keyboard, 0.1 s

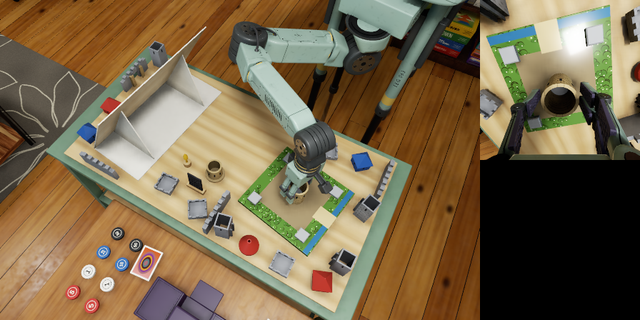R 159 902 403, 0 100 0, -80 0 -60, 69. Base. Camera 985, 0 88 48, 100 0 0

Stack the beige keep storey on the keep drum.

> r7
